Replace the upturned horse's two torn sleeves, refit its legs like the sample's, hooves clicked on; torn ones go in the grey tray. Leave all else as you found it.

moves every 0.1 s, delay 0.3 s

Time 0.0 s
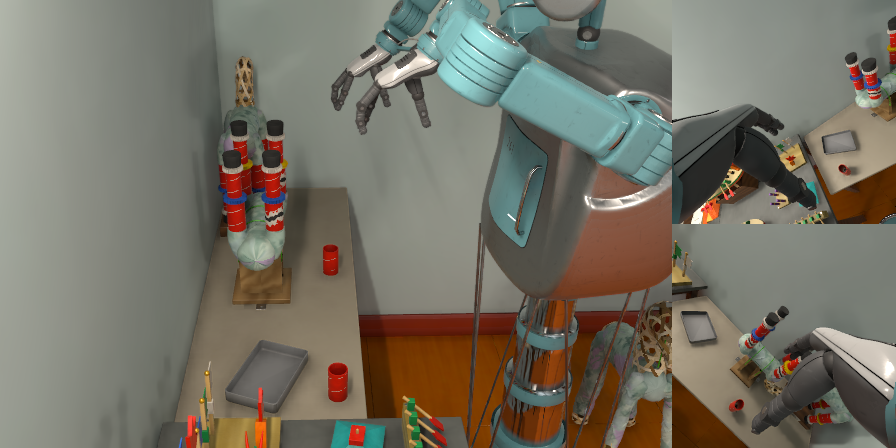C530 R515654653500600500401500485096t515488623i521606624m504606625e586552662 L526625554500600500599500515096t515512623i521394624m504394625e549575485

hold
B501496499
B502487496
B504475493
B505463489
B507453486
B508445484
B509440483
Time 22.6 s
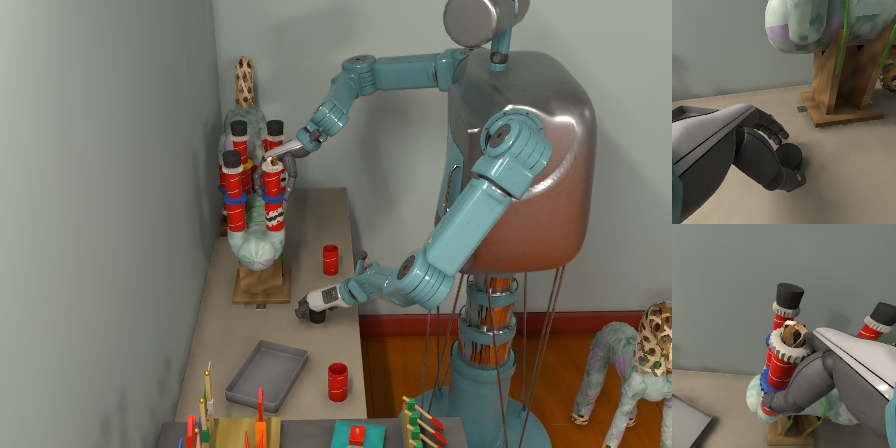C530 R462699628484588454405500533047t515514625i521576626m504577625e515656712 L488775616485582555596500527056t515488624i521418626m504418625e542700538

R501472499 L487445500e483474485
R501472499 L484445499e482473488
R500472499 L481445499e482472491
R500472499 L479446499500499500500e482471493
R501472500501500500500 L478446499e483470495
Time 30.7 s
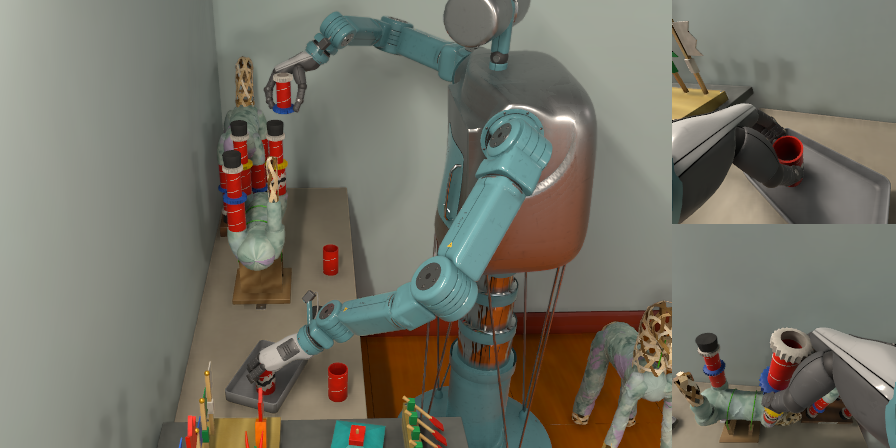C530 R467661669485588456405500533047t516514625i520576626m504576626e538638741 L461767551464582544578500563038t515481624i521428626m504427625e548688514

Lt500505500i500493500m500494500
Lt500510500i500488500m500489500
Lt500508500
Lm500495500
Li500499500
L501496499t500498500i500502500m500502500
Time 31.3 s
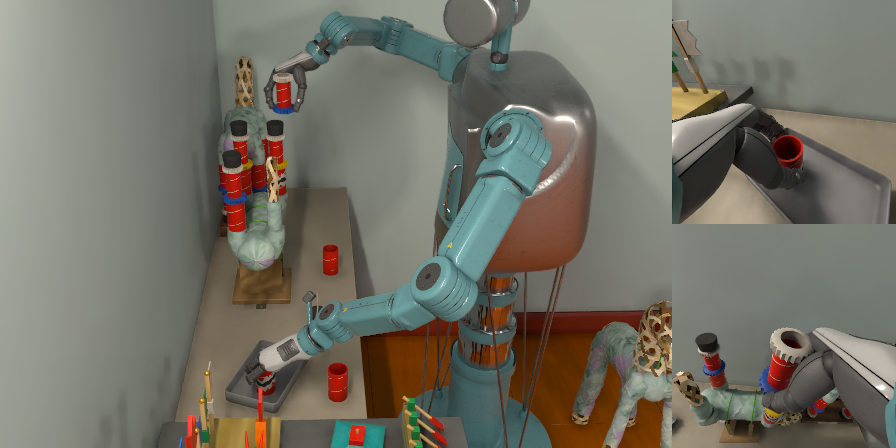C530 R467661669485588456405500533047t516514625i520576626m504576626e538638741 L461768551464582544578500563052t515487624i521420626m504420625e548688514

L502490497
L506483495500499500500i500502500
L512479493
L524480493501499500500
L539487494501498500500e524487476
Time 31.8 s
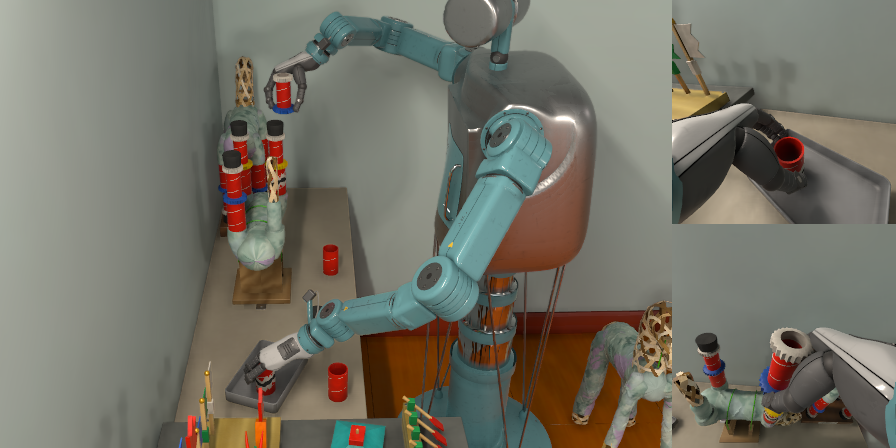C530 R467661669485588456405500533047t516514625i520576626m504576626e538638741 L461766551464582544578500563059t515490624i521416626m504416625e549687512

L549493495500498500500
L553498496500498500500
L552500497500498500500
Rt499512499i500493499 L551502498
L542502498e519492490
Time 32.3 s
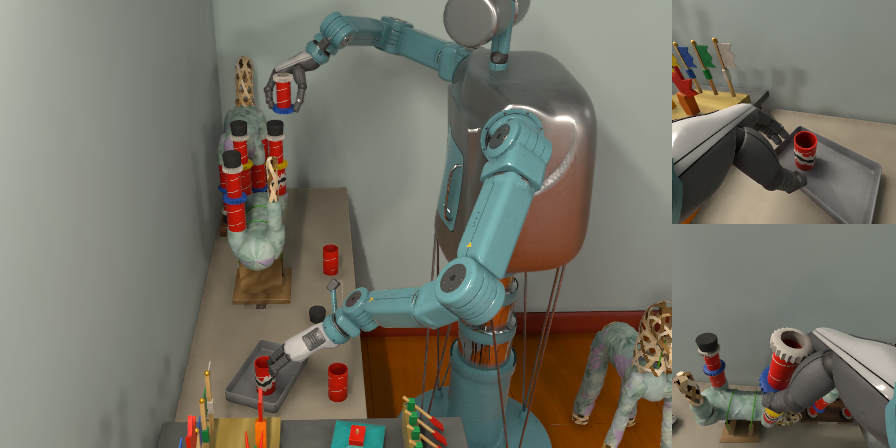C530 R467661669485588456405500533047t516514625i520576626m504576626e538638741 L477758548462582543576500565058t515490624i521417626m504417625e559681501

L530502499e511493493
L518502500
L510502500
L504501500
hold
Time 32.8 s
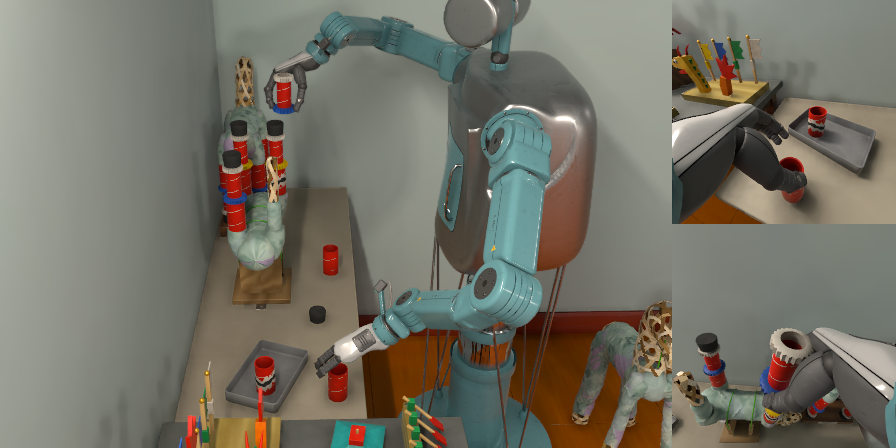C530 R467661669485588456405500533047t515514625i521576626m505576626e538638741 L500758546461582542574500567058t515490624i521417626m504417625e571677495

hold
L499507502500499500500
L497515504
Rt501512499 L498521504
L499522502t500497500i500502500m500503500
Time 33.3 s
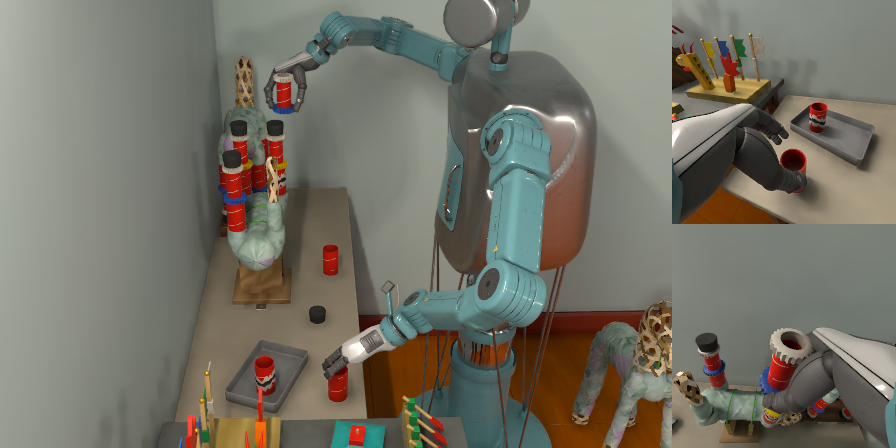C530 R467661669485588456405500533047t515514625i521576626m505576626e538638741 L503758546462582543574500567058t515490624i521417626m504417625e572677495

L500516500t500495500i500504500m500505500
L500509499i500504500m500505500
Lt500496500i500505500m500505500
Lt500496500i500505500m500505500
Lt500496500i500506500m500505500
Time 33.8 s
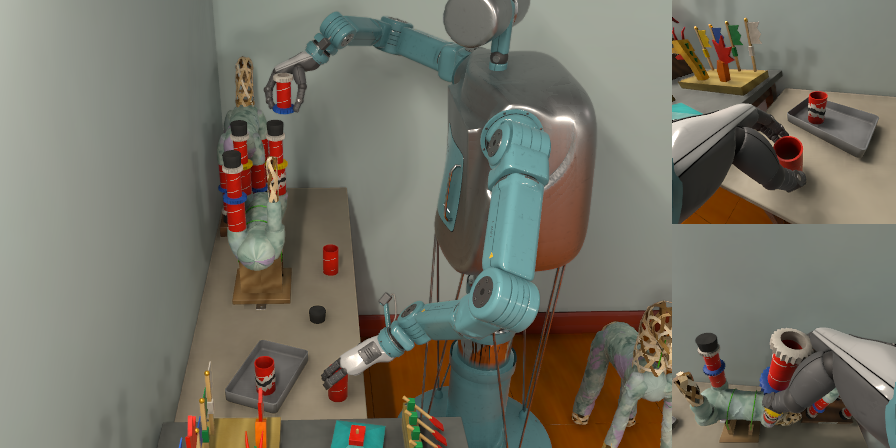C530 R467661669485588456405500533047t515514625i521576626m505576626e538638741 L502767548461582542574500567053t515488624i521419626m504419626e571683499

Lt500496500i500506500m500505500
Lt500496500i500506500m500505500
Lt500501500i500502500m500506500
Rt502512499m500495499 L500499500t500497499i500503499m500501499
L500493500t501492499i500505499m500501499
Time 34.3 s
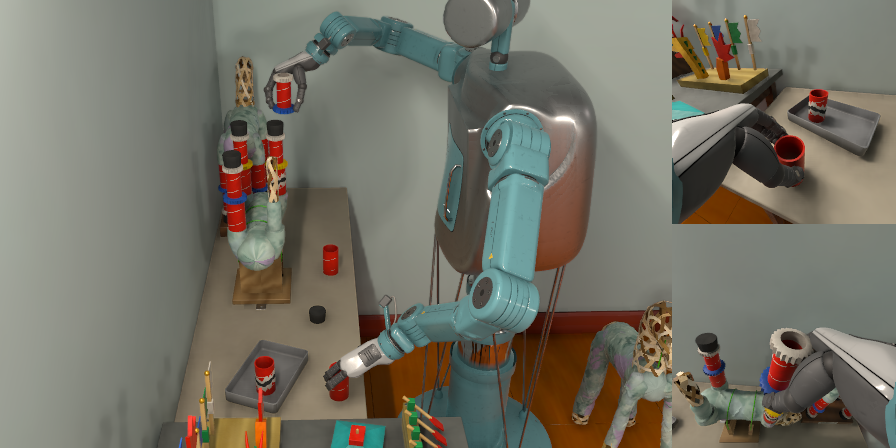C530 R467661669485588456405500533047t515514625i521576626m505576626e538638741 L502768548461582542574500567040t515482624i521427626m504428626e571684499

L499485501500501500500t501486498i500506499m500501499
L497471506500502500500t501488498m500502499
L495459512500503500500t501488498i499508498m500504499e495480489
L493452519500504500500m500505499e492480491
L491451524500505500500t500490499
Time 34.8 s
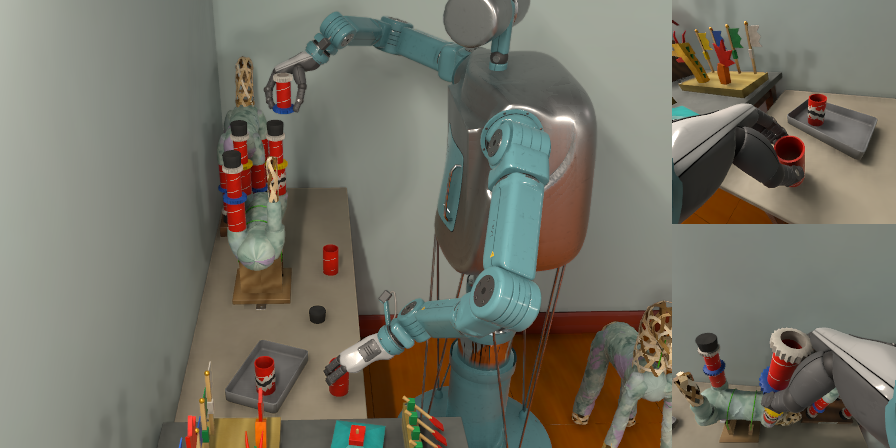C530 R467661669485588456405500533047t516514625i521576626m504576626e538638741 L502764548462582542574500567037t515481624i521428626m504428625e572682498

L489451527501505500500
L488451528501506500500
L488452529500506500500
L487452530500507500500e478493505
L487453531500507500500
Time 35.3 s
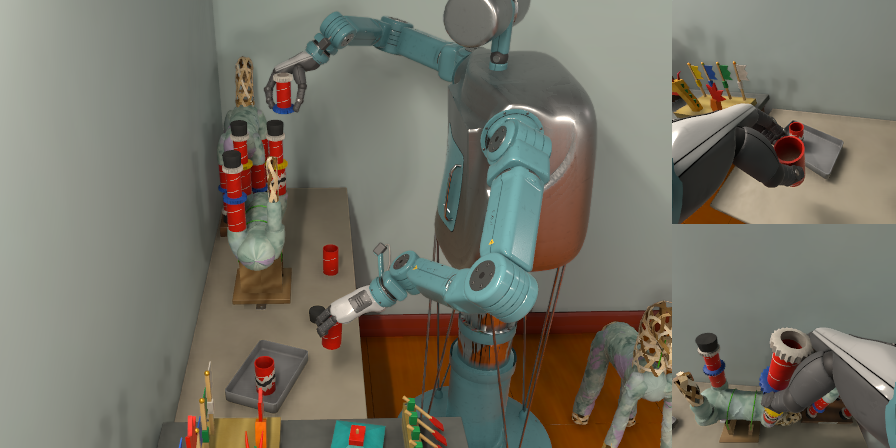C530 R467661669485588456405500533047t516514625i521576626m504576626e538638741 L497738559465582546579500561037t515482624i521429625m504429625e568674494

L487453532500507500500
Rt500512498 L487454532500507500500
L487454532501507500500
L487454533501507500500e464491518
L486455533500507500500e462488521
